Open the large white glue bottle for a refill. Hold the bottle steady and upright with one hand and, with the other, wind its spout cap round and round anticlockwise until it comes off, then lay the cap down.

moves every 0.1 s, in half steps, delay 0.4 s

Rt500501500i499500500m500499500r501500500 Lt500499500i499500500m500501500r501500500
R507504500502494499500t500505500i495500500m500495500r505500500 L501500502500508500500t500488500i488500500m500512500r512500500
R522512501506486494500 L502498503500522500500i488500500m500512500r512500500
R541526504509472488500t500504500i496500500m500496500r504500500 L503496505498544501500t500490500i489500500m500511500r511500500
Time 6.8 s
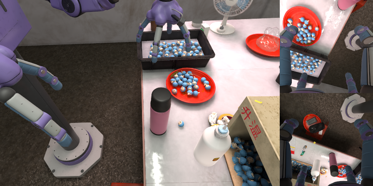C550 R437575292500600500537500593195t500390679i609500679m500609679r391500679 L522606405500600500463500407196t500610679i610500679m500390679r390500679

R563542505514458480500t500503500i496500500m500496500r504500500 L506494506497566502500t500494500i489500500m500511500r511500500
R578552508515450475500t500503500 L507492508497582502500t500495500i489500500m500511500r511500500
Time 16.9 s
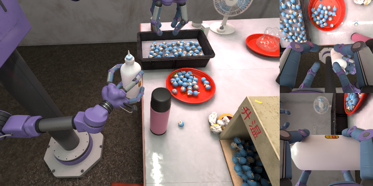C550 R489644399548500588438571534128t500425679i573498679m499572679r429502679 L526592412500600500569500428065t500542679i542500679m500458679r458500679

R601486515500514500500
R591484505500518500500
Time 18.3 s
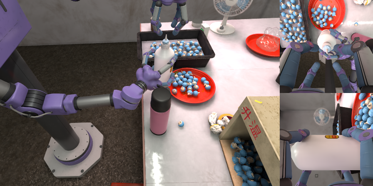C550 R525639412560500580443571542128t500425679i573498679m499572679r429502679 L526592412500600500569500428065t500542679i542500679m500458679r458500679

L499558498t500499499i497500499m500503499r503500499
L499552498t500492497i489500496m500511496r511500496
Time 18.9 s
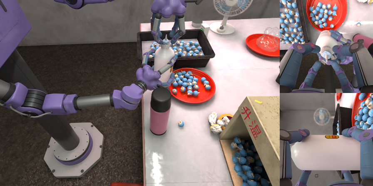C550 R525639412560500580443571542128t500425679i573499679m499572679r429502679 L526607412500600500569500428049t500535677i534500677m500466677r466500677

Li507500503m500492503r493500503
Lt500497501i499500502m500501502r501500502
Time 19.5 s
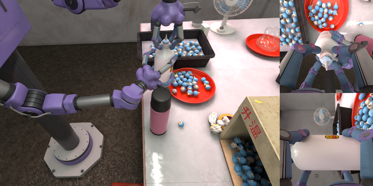C550 R525639412560500580443571542128t500425679i573499679m499572679r429502679 L526610412500600500569500428050t500534679i535500679m500465679r465500679

Lt500499500i494500500m500506500r506500500
Lt500497499i497500499m500503499r503500499
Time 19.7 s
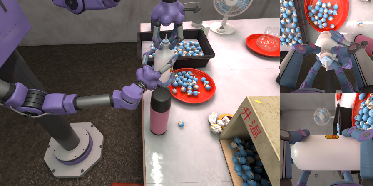C550 R525639412560500580443571542128t500425679i573499679m499572679r429502679 L526610412500600500569500428043t500531679i532500679m500468679r468500679

Lt500491495i489500494m500511494r512500494
Lt500485492i481500489m500519489r520500489
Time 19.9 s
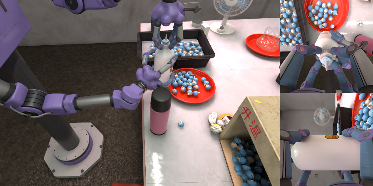C550 R525639412560500580443571542128t500425679i573499679m499572679r429502679 L526610412500600500569500428038t500528680i529500680m500471680r471500680

Lt500482490i476500486m500524486r525500485
Lt500483491i477500487m500524487r524501486
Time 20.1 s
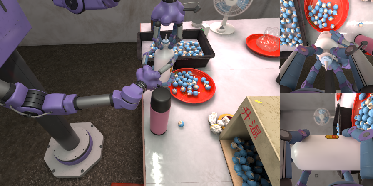C550 R525640412560500580443571542128t500425679i573499679m499572679r429502679 L526610412500600500569500428038t500529680i528500680m500471680r471500681

Li477500488r524501487
hold
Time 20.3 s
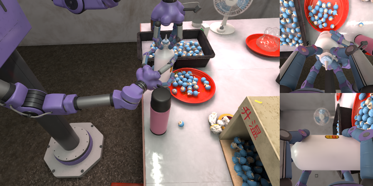C550 R525639412560500580443571542128t500425679i573499679m499572679r429502679 L526610412500600500569500428036t500528679i527500679m500472679r472500680

hold
L500498500500488500500
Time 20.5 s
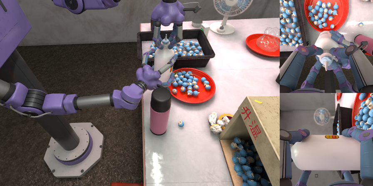C550 R525639412560500580443571542128t500425679i573499679m499572679r429502679 L526610412500600500569500428035t500527679i527500678m500473679r473500679

L500498500500470500500
L500498500500446500500
L500498500500424500500
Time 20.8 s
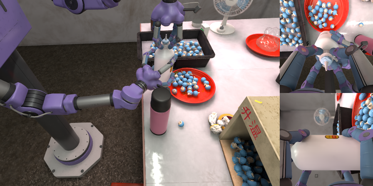C550 R525639412560500580443571542128t500425679i573499679m499572679r429502679 L526610412500600500570500429035t500527679i527500678m500473679r473500679

L500498500500410500500i476494487m493523488r522507488
L501498502500404500500i476491487m490523488r521510489
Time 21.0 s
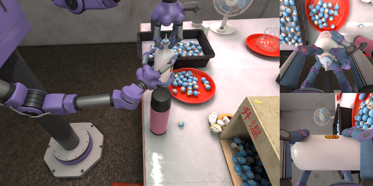C550 R525639412559500580443571542128t500425679i573499679m499572679r429502679 L526610412500600500579500439034t500527679i527503679m503473678r474497679

L500498500500402500500i475490487r521511489
L500498500498404501500m495523488r523507488
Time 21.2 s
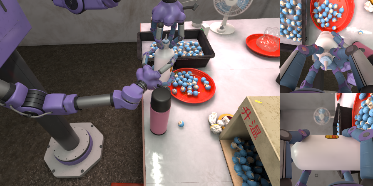C550 R525639412559500581443571541128t500425679i573499679m499572679r429502679 L526610412500600500591500458034t500527679i528505679m506473678r475495678

L500498500500404500500i478496488m499523488r525504487
L500498500500404500500
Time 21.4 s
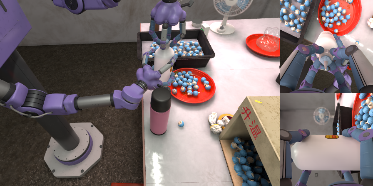C550 R526639412559500581443571541128t500425679i573499679m499572679r429502679 L526610412500600500600500500034t500527679i527501678m500473679r473499679

L499498498500404500500i479498489m502523488r525503486
L500498500501404502500
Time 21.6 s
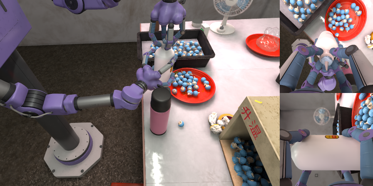C550 R526639411559500580443571542128t500425679i573499679m499572679r429502679 L526610412500600500596500527034t500527679i525499678m498473679r472501680

L500498500501404502500
L500498500500404500500
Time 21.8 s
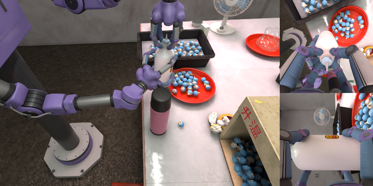C550 R526639412560500580443570542128t500425679i573499679m499572679r429502679 L526610412500600500575500566034t500527679i525499678m498473679r472501680

L500500500500404500500
L500498500500404500500
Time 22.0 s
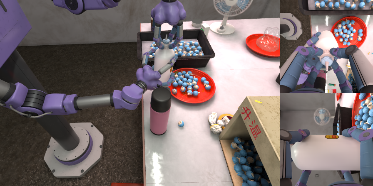C550 R526639412560500580443570542128t500425679i573499679m499572679r429502679 L526610412500600500547500588034t500527679i526500678m499473679r472500679

L500498500500404500500
L500498500500404500500
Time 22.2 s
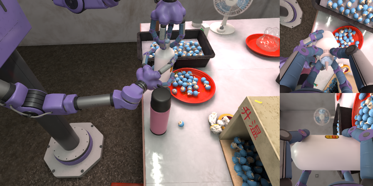C550 R526639412560500580443570542128t500425679i573499679m499572679r429502679 L526610412500600500522500597034t500527679i526500678m499473679r472500679

L500498500501404502500
L500498500500404500500
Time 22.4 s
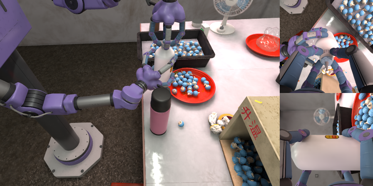C550 R526639412560500580443570542128t500425679i573499679m499572679r429502679 L526610412500600500487500599034t500527679i526500678m499473679r472500679

L501498502500406500500
L501500502500406500500
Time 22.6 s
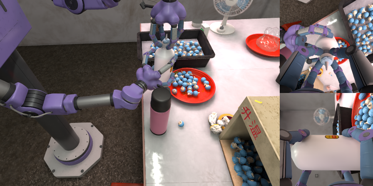C550 R526639412560500580443571542128t500425679i573499679m499572679r429502679 L526610412500600500445500584034t500527679i526500678m499473679r472500679

L500498500500404500500
L500498500500404500500
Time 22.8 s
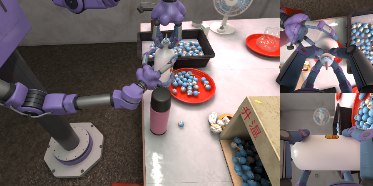C550 R526639412560500580443571542128t500425679i573499679m499572679r429502679 L526610412500600500419500559034t500527679i526500678m499473679r472500679

L500498500498404501500
L500498500500404500500
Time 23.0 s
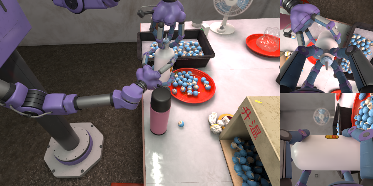C550 R526639412560501580443571542128t500425679i573499679m499572679r429502679 L526609412500600500404500528034t500527679i526500678m499473679r472500679

L500498500500404500500
L500496500500404500500
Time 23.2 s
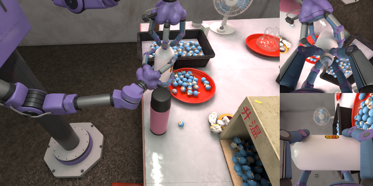C550 R526639412560500580443571542128t500425679i573499679m499572679r429502679 L526609412500600500400500492034t500527679i526500678m499473679r472500679

L499496503500404500500
L498496501500406500500
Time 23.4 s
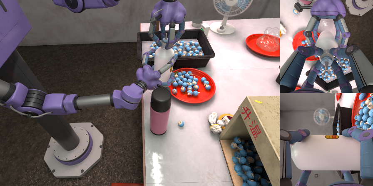C550 R525639412560500580443571542128t500425679i573499679m499572679r429502679 L526609412500600500406500466034t500527679i526500678m499473679r472500679

L500496500500416500500
L500498500500432500500
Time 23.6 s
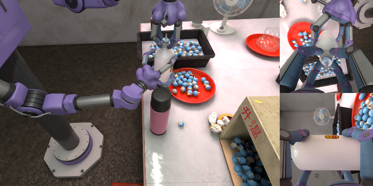C550 R525639412560500580443571542128t500425679i573499679m499572679r429502679 L526609412500600500430500429034t500527679i526500678m499473679r472500679

L500498500500458500500t499484492i479499489m502523488r526503486
L500500500500482500500
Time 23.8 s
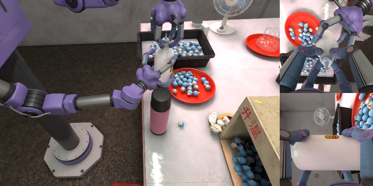C550 R525640412560500580443571542128t500425679i573499679m499572679r429502679 L526608412500600500458500409034t500527679i526500678m499473679r472500679

hold
hold
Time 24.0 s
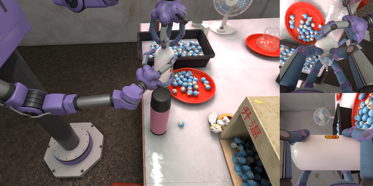C550 R525640412560500580443571542128t500425679i573499679m499572679r429502679 L526608412500600500476500403034t500527679i526500678m499473679r472500679

L500498500
L500492500
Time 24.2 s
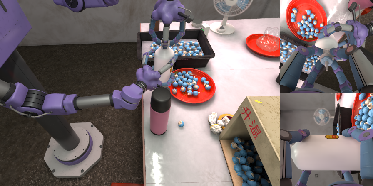C550 R525640412560500580443571542128t500425679i573499679m499572679r429502679 L526608412500600500484500401034t500527679i526500678m499473679r472500679

L500486500
L500476500
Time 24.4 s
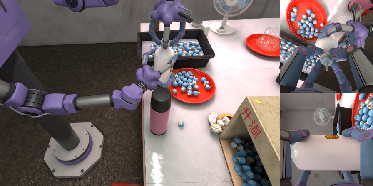C550 R525639412560500580443571542128t500425679i573499679m499572679r429502679 L526608412500600500484500401034t500527679i526500678m499473679r472500679

R498500501 L500470500
R487502501500496500500 L500470500
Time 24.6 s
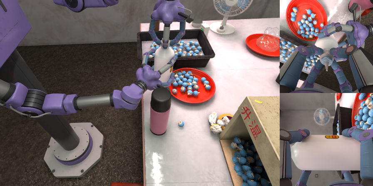C550 R525639412560500580443571542128t500425679i573499679m499572679r429502679 L526607412500600500484500401034t500527679i526500678m499473679r472500679

R473504502500490500500 L500476500
R450508501500484500500 L500488500500502500500
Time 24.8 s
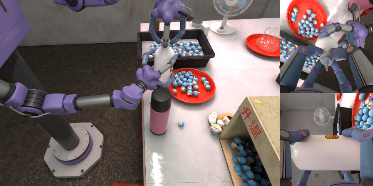C550 R525639412560500580443571542128t500425679i573499679m499572679r429502679 L526605412500600500483500401034t500527679i526500678m499473679r472500679

R429512502500480500500 L498502501
R411514498500482500500 L498510501500504500500
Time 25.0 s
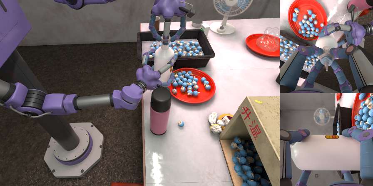C550 R524640412559500581443571542128t500425679i573499679m499572679r429502679 L526602412500600500483500401034t500527679i526500678m499473679r472500679

R404512491502484499500 L500516500498504501500
R404512475 L498522501498506501500
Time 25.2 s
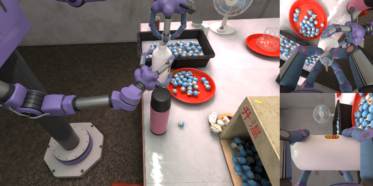C550 R517641412553500585440571537128t500425679i573499679m499572679r429502679 L526601412500600500483500402034t500527679i526500678m499473679r472500679

R410510457 L498526501498508501500
R423506439500502500500 L497530499498510501500
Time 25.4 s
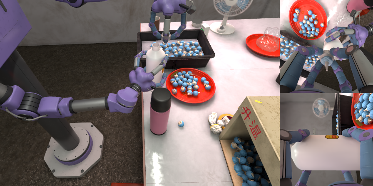C550 R510642412549500587438571534128t500425679i573499679m499572679r429502679 L526601412500600500482500402034t500527679i526500678m499473679r472500679

R438502421500508500500 L497534499498512501500
R456502408500512500500 L497540499497512502500
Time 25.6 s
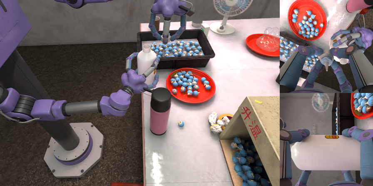C550 R497643408546500589437571532128t500425679i573499679m499572679r429502679 L526605412499600499479499402034t500527679i526500678m499473679r472500679

R467500403502514499500 L497544502497512502500
R478498402502514499500 L495548503496514500500
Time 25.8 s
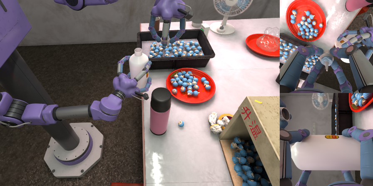C550 R490644401548500588438571533128t500425679i573499679m499572679r429502679 L525608412499600498475498403034t500527679i526500678m499473679r472500679

R486498400502516499500 L492550502496516500500t499484492i479498489m503523488r526504485
R491498397502516499500 L492554502497518502500t499484492
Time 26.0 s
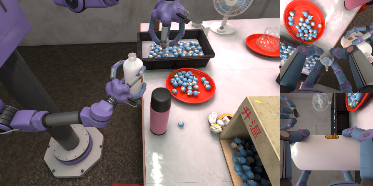C550 R486644393551501586439571535128t500425679i573499679m499572679r429502679 L525611412498600497472497404034t500527679i526500678m499473679r472500679

R495500396500518500500 L492558502497518502500t499484492
R502498397500518500500 L490562503497520502500t499484492m502523488r526504485
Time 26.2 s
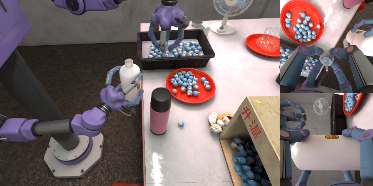C550 R483644380556500583441571539128t500425679i573499679m499572679r429502679 L524617412497600495465495406034t500527679i526500678m499473679r472500679

R505498398502518499500 L488562503496520500500t499484492
R512500398502518499500 L488564503496520500500t499484492
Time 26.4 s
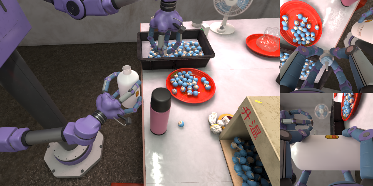C550 R483644369561500579444571543128t500425679i573499679m499572679r429502679 L523623412496600494459493409034t500527679i526500678m500473679r472500679

R520500398500520500500 L484566505496520500500t499484492
R528500401500520500500 L485566506496520500500t499484492
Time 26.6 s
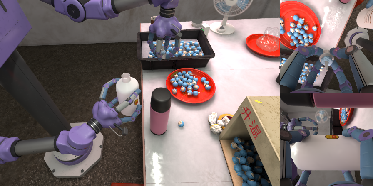C550 R483644360564501577446571545128t500425679i573499679m499572679r429502679 L523629412495600493454492412034t500527679i526500679m500473679r472500679

R536500403502522499500 L481566507497520499500t499484492
R549500409501522497500 L481566507496520498500t499484492
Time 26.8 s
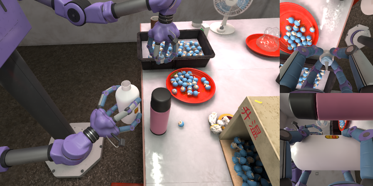C550 R485644347570500571449571550128t500425679i573499679m499572679r429502679 L521637413495600492446490417034t500527679i526500679m499473679r472500679

R561498418499524498500 L481566507495520499500t498484492
R574498429500524500500 L482566506496518500500t498484492
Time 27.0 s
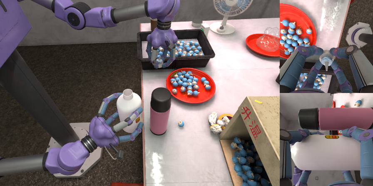C550 R487644339573501568452570552128t500425679i573499679m499572679r429502679 L519643413494599491441489420034t500527679i526500679m499473679r472500679

R584500442500524500500 L483566503497516499500t498484492
R593502453500524500500 L485564502497514499500t498484492
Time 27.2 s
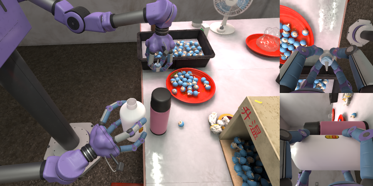C550 R494643327579500561457571556128t500425679i573499679m499572679r429502679 L517651414494599489434488426034t500527679i526500679m499473679r472500679

R597504464500524500500 L488560503497510499500t498484492
R601506474500524500500 L491556501t498484492i479497489
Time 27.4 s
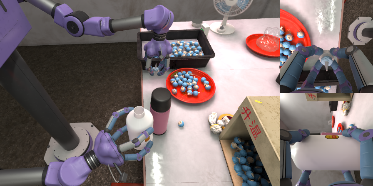C550 R502643320584500554462571560128t500425679i573499679m499572679r429502679 L515659414493599488429487431034t500527679i526500679m499473679r472500679

R603508482500522500500 L495550499500502500500t498484492
R602512489500520500500 L496542498t498484492
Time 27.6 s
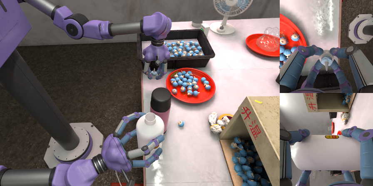C550 R512644315588500548466571562128t500425679i573499679m499572679r429502679 L513665415493599488426487435034t500527679i526500679m499473679r472500679

R603516494498520501500 L497532499t498484492
R601520499498520501500 L497522499499500498500t498484492
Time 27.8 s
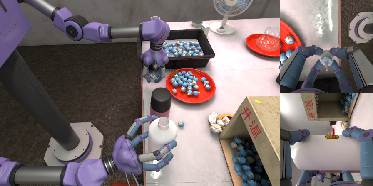C550 R521644313591500542470571564128t500425679i573499679m499572679r429502679 L513670415493599488425486436034t500527679i526500679m499473679r472500679

R600524502500518500500 L500516500t498484492
R594530506501516502500 L500512500t498484492
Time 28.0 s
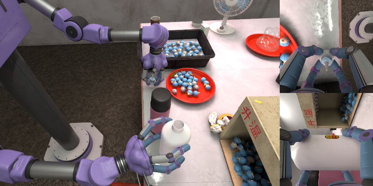C550 R534646312594499535476571567128t500425679i573499679m499572679r429502679 L512676414492599488424486436034t500527679i526500679m499473679r472500679

R583534507499514503500 L500508500t498484492
R565536508499512503500 L500506500t498484492
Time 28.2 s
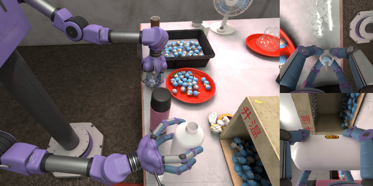C550 R545648312596499529480571568128t500425679i573499679m499572679r429502679 L512678414493599488424487436034t500527679i526500679m499473679r472500679

R548538507499510503500 Lt498484492
R528532505 Lt498484492
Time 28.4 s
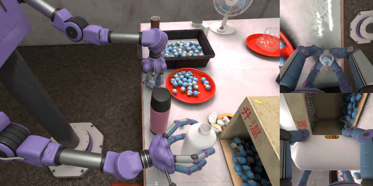C550 R552651312597499525483570569128t500425679i573499679m499572679r429502679 L512679414493599488424487436034t500527679i526500679m499473679r472500679

R514522504 Lt498484492
R505510501500502500500 Lt498484492
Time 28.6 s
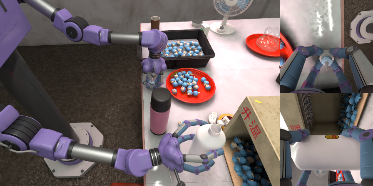C550 R561655313598499521486570569128t500425679i573499679m499572679r429502679 L512680414493599488424487436034t500527679i526500679m499473679r472500679

R503502501 Lt498484492
Lt498484492
